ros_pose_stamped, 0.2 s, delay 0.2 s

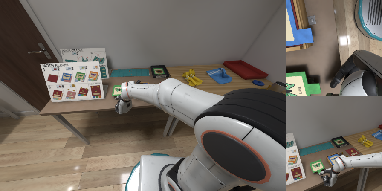R 503 382 48, 54 74 -40, -23 -33 -91, 4, tips 21 48 177, 22 85 179, 9 62 106, -14 57 94, -30 55 84. Base. Camera 22 162 594, 71 4 -70, 6 -100 0
pose: {position: {x: 0.5032, y: 0.3821, z: 0.0482}, orientation: {x: -0.798, y: 0.257, z: -0.171, w: 0.518}}
gripper: {position: 0.0044}
thumb: {thumb_x: 0.0215, thumb_y: 0.0476, thumb_z: 0.1766}
index: {index_x: 0.0225, index_y: 0.0851, index_z: 0.1785}
middle: {middle_x: 0.0088, middle_y: 0.0616, middle_z: 0.1058}
ring: {ring_x: -0.0145, ring_y: 0.0570, ring_z: 0.0941}
little: {little_x: -0.0300, little_y: 0.0554, little_z: 0.0843}
base: {forward: 0.0000, left: 0.0000, turn_left: 0.000}

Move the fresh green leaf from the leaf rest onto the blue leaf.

pose: {position: {x: 0.5304, y: 0.3850, z: 0.0421}, orientation: {x: -0.797, y: 0.260, z: -0.173, w: 0.517}}
gripper: {position: 0.0045}
thumb: {thumb_x: 0.0215, thumb_y: 0.0475, thumb_z: 0.1766}
index: {index_x: 0.0230, index_y: 0.0852, index_z: 0.1785}
ring: {ring_x: -0.0146, ring_y: 0.0571, ring_z: 0.0942}
little: {little_x: -0.0301, little_y: 0.0553, little_z: 0.0851}
base: {forward: 0.0002, left: 0.0000, turn_left: 0.000}
